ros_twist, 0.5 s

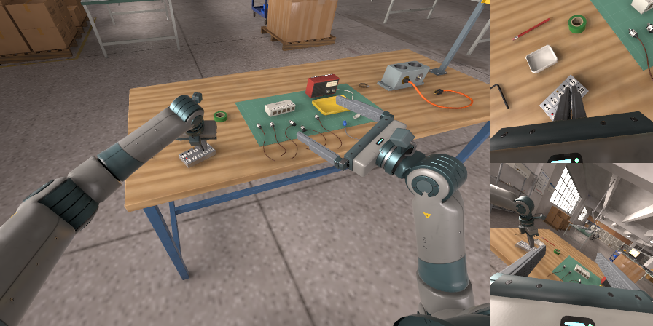R 555 -325 273, 93 36 -7, 36 -85 39, 128. L 797 -29 45, 48 -11 -87, -22 -97 0, 5. Camera 134 -22 603, 68 -17 -71, -24 -97 0

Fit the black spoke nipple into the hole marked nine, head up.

right_twist: {linear: {x: -0.001, y: 0.000, z: 0.000}, angular: {x: 0.00, y: 0.00, z: 0.00}}
right_gripper: {position: 0.128}
left_twist: {linear: {x: -0.001, y: 0.000, z: -0.011}, angular: {x: 0.00, y: 0.00, z: 0.00}}
left_gripper: {position: 0.000}
